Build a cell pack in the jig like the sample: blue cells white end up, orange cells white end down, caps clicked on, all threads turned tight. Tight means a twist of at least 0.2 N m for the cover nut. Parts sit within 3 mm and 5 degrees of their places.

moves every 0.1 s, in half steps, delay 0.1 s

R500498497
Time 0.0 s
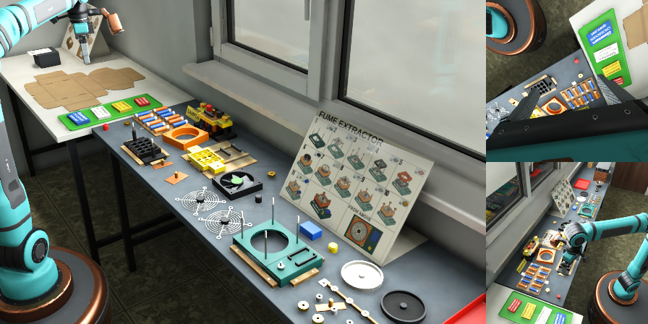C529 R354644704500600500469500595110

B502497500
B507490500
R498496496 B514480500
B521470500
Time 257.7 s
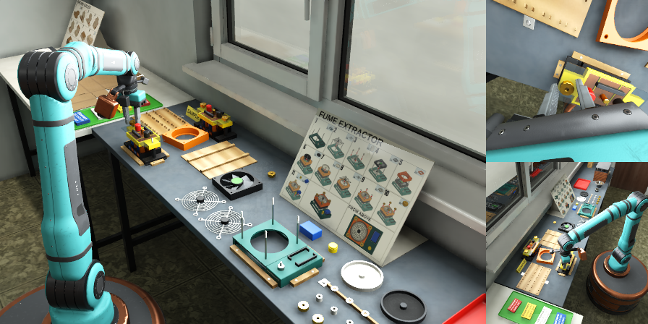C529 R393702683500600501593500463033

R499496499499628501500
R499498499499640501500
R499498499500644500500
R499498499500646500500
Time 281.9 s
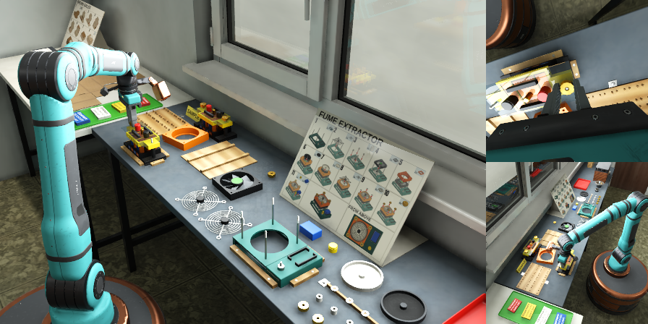C529 R393703683500600500454500589024

R501498499500630500500
R499498499500496500500
hold
hold
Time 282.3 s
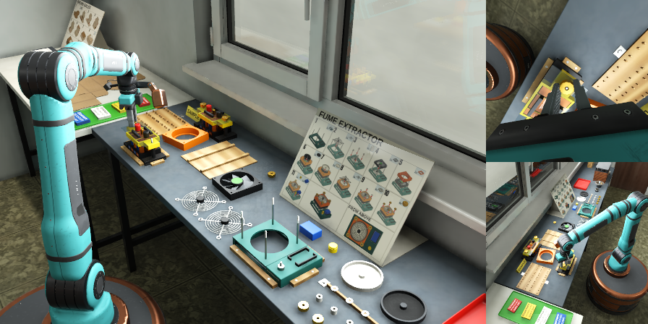C529 R393703683500600500507500600025

hold
hold
R499498499501518499500
R499496499501544499500
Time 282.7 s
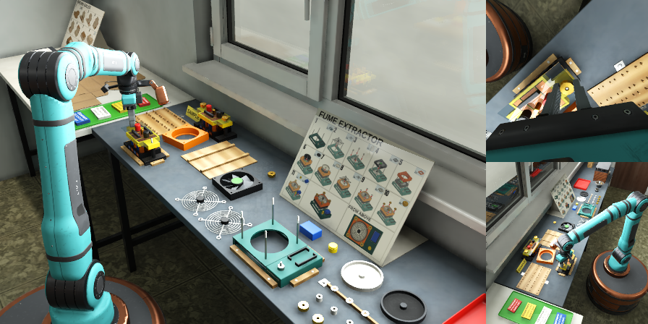C529 R393703683499600500485500599024

R499496499500566500500
R499496499500574500500
R499496499500576500500
R499498499500574500500
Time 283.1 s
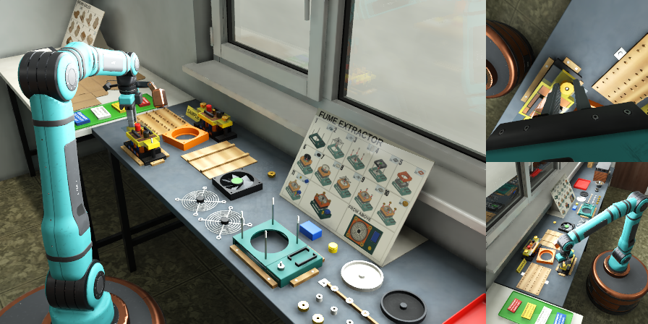C529 R393703683500600500513500599025

R499498499500562500500
R499498499500546500500
R500498497500534500500
R500498497500528500500
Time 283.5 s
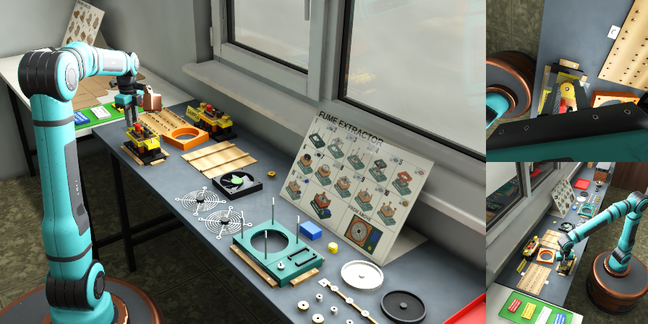C529 R393703683500600500547500588025

R500498497500526500500
R499496499500526500500
hold
hold
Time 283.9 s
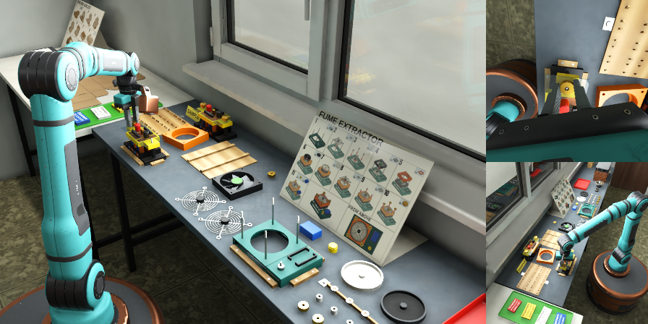C529 R393703683500600500559500581025

hold
hold
hold
R499498499501502501513
hold
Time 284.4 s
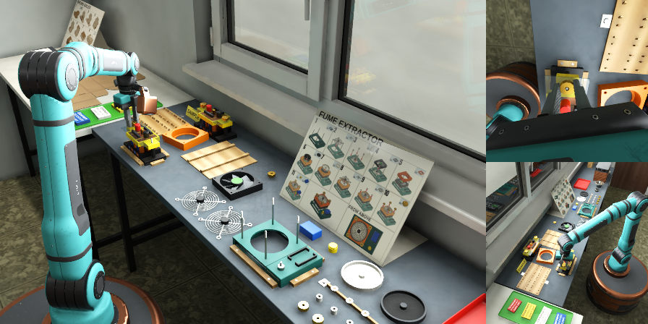C529 R393703683500600500562500578025

hold
R500496497
R501490496501500499500
R503482494501496499500
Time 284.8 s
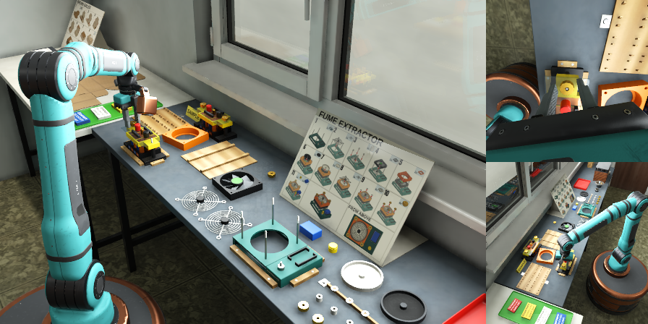C529 R393703683499600500563501578038

R512464487501484499500
R529444478501470501500
R558430461501450501500
R587426444503432503500
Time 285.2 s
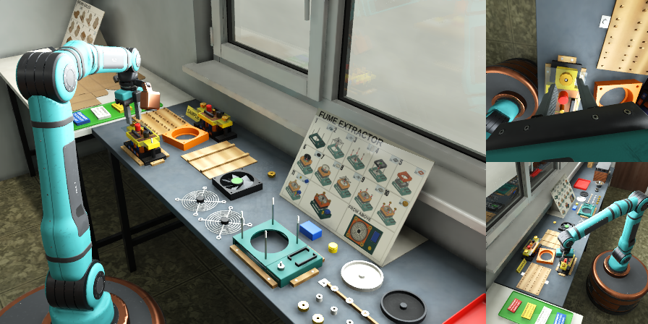C529 R396697681499600501555500584038

R612434429503416506500
R629450418503408508500
R641470415502404510500
R646486411500402508500
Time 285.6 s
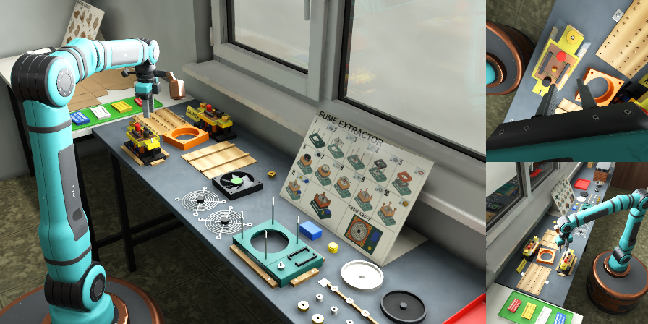C529 R414687670495600501511500599038

R650498410499400507500
R653506410498400509500
R655514411496400507500
R655520411493402507500
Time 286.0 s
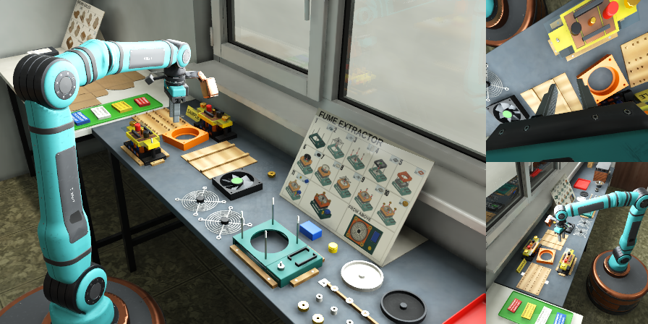C529 R439687656490599496457499590038

R655526411492402506500
R656532410492402506500
R657536411490400505500
R658542414489400503500
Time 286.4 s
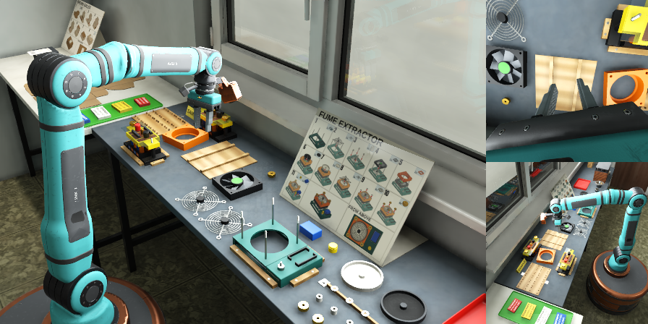C529 R468692641491599486412499548038

R658546417489400500500
R658550419489400498500
R656556421489400498500
R654562424491402498500
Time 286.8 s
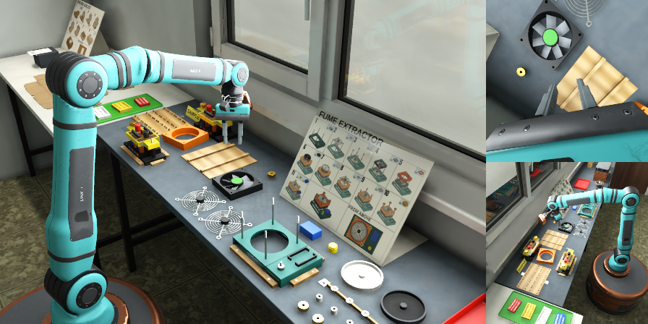C529 R490699630499598479400499501038

R644566431494410497500
R626568442496424496500
R599558457498442496500
R565546473498464496500
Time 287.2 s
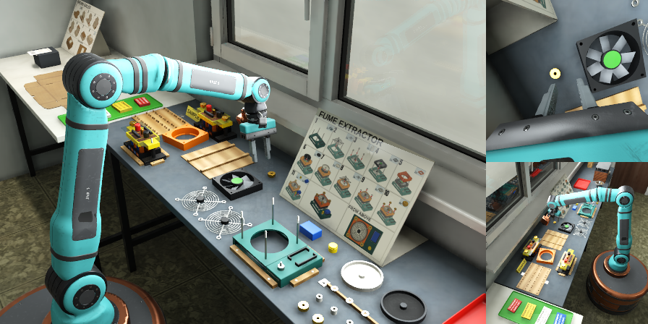C529 R513710620511597478411499454038

R536530484500480497500
R517516491
R507506495
hold
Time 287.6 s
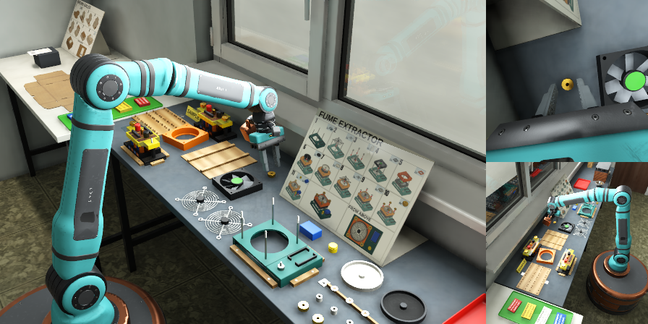C529 R520715617514597479417500444038

hold
hold
R497510500
R497522503
R497530503
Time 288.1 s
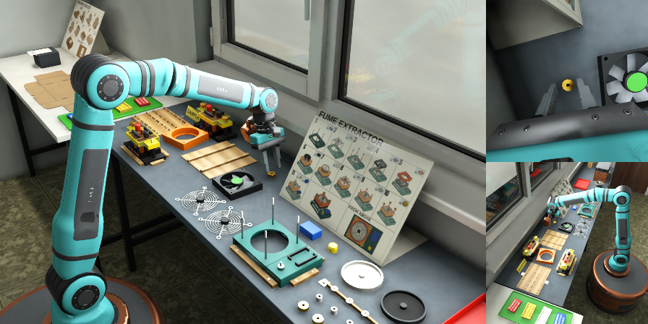C529 R520716617515597479417500444038

R499530501
R497524500
R499516499500500500500
hold
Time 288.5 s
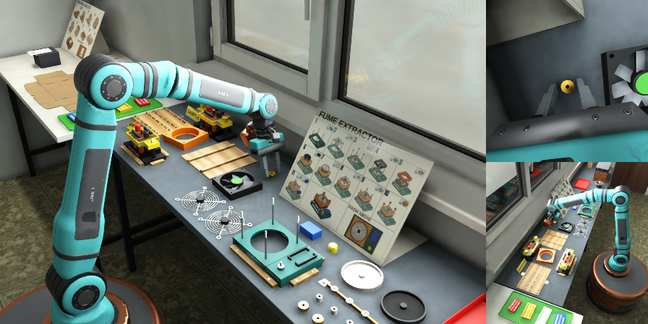C529 R519721618514597479417500444038

hold
hold
hold
R499498499500500500462
hold
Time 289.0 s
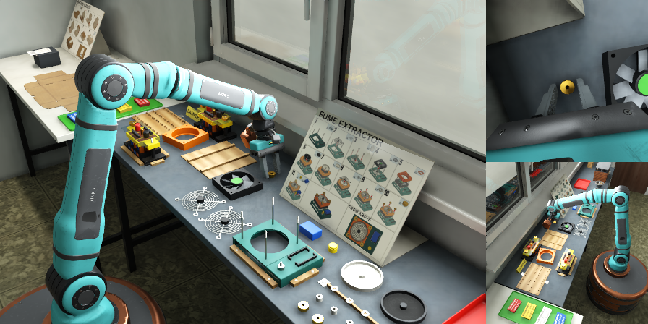C529 R519722618514597479417500443038

hold
hold
R497494497
R497488497
R486478501
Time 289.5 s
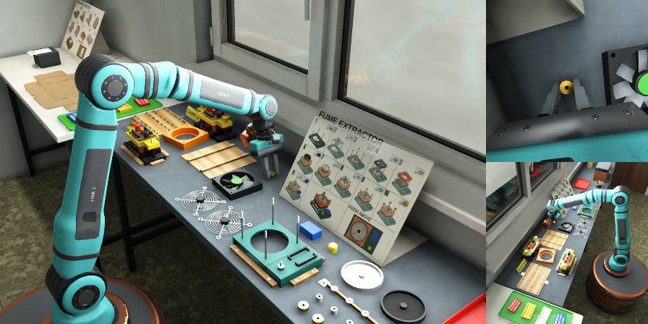C529 R519722618514597479418500443025

R466468507500498500500
R433458517500488500500
R395450529500472500500
R364448538500450500500
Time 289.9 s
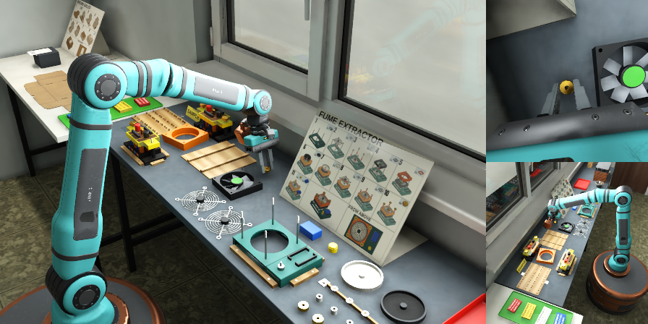C529 R513717620515597479419500441025

R343448546500428500500
R332450550500410500500
R327454553501396501500
R325454554501390501500
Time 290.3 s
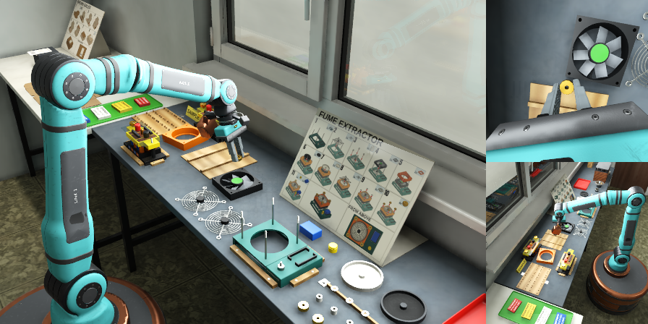C529 R488709627523596486449500414025

R324456556500388503500
R323458557500388503500
R321460559500388503500
R319462559501390501500
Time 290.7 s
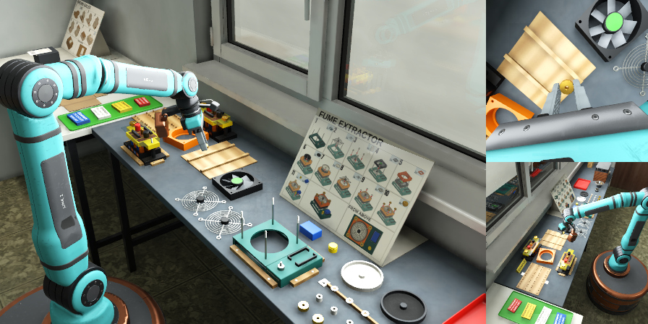C529 R460703636526597502509499400025

R317466558501392501500
R325470554501406501500
R342478551500424503500
R373486541500450503500
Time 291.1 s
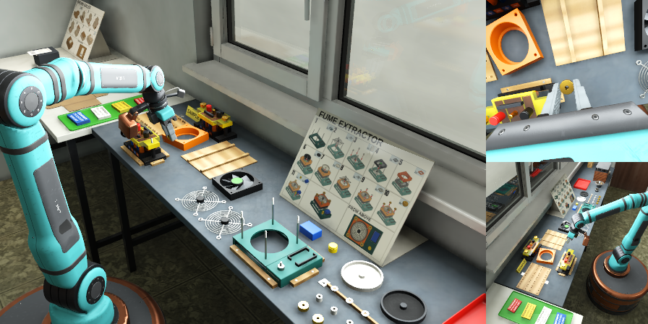C529 R428697646520597517565499424025

R411496529500472503500
R447500516501486501500
hold
R489498500
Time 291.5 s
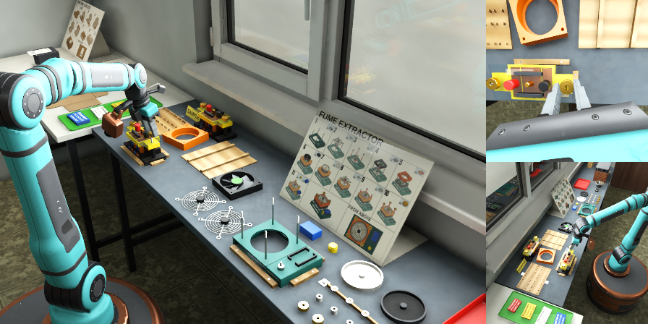C529 R417697650517597519574500433025

hold
hold
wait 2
R499502499
R499506499
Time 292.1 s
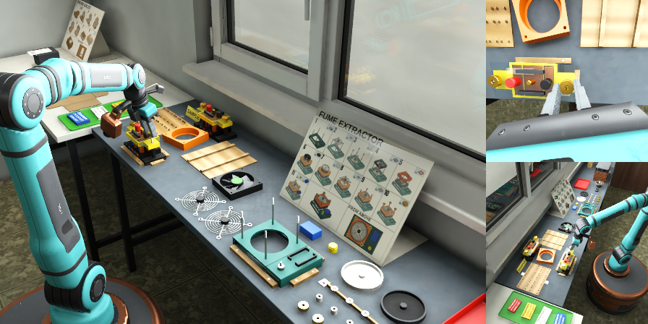C529 R416697650517597519575500434025

R499510499
R499512499
R499512499
R499512499
